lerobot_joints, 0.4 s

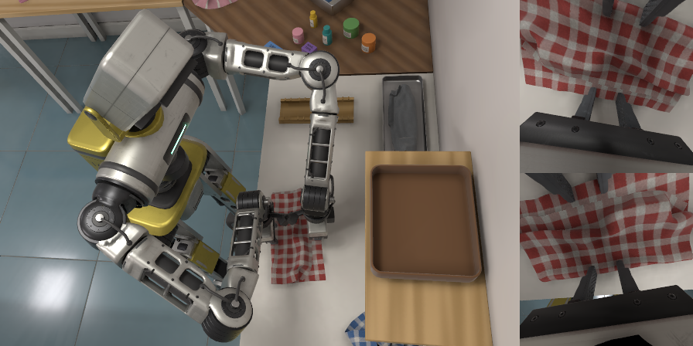R joints 72 18 -114 117 53 -73 88, 274 -23 19, 10 3 -99, 38 -93 1, 37. L joints 84 12 -121 91 86 -57 -77, 385 23 16, -5 -2 -100, -38 93 0, 36. Torso joints 445. Base. Camera 592 -376 1222, -30 38 -88, 92 34 -17
{"right_j1.pos": 71.5, "right_j2.pos": 17.6, "right_j3.pos": -114.4, "right_j4.pos": 117.1, "right_j5.pos": 53.4, "right_j6.pos": -73.2, "right_j7.pos": 87.5, "right_grip.pos": 33, "left_j1.pos": 84.0, "left_j2.pos": 11.9, "left_j3.pos": -120.7, "left_j4.pos": 90.5, "left_j5.pos": 86.1, "left_j6.pos": -57.5, "left_j7.pos": -77.4, "left_grip.pos": 33, "t1.pos": 445.1, "forward.pos": 0.0, "left.pos": 0.0, "turn_left.pos": 0.0}

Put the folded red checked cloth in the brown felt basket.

{"right_j1.pos": 71.3, "right_j2.pos": 17.6, "right_j3.pos": -114.5, "right_j4.pos": 116.8, "right_j5.pos": 53.2, "right_j6.pos": -73.0, "right_j7.pos": 87.4, "right_grip.pos": 31, "left_j1.pos": 83.3, "left_j2.pos": 11.6, "left_j3.pos": -120.9, "left_j4.pos": 89.7, "left_j5.pos": 85.8, "left_j6.pos": -57.2, "left_j7.pos": -77.7, "left_grip.pos": 33, "t1.pos": 445.0, "forward.pos": 0.0, "left.pos": 0.0, "turn_left.pos": 0.0}
